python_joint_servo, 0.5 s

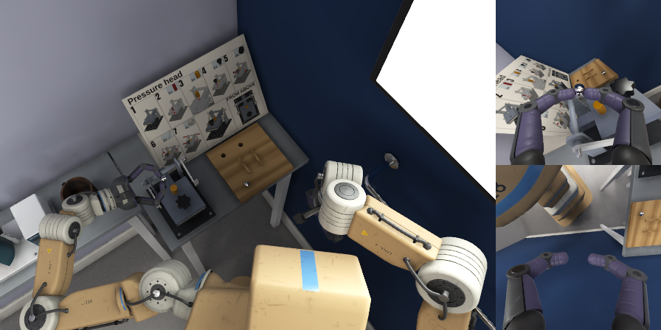R joints 154 -10 -107 82 -66 66 143, 281 1 1130, -4 0 -100, 71 71 -3, 28, tips 0 -23 130, 0 22 131. L joints 118 129 -108 117 -42 42 120, 306 435 1012, 72 -65 -24, -67 -58 -45, 11, tips 0 15 130, 0 -12 130. Torso joints 447. Base. Camera -39 74 2080, 39 13 -91, 31 -95 0
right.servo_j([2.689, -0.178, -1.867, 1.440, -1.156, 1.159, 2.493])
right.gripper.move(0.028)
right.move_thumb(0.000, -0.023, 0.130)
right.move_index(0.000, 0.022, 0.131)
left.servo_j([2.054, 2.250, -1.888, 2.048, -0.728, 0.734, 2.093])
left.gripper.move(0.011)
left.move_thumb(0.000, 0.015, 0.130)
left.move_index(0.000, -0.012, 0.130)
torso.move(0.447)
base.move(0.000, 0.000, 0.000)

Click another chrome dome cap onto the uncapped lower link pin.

right.servo_j([2.689, -0.180, -1.870, 1.437, -1.155, 1.159, 2.490])
left.servo_j([2.111, 2.445, -2.244, 1.723, -0.696, 1.064, 2.094])
left.gripper.move(0.000)
left.move_thumb(0.000, 0.002, 0.121)
left.move_index(0.000, 0.009, 0.117)
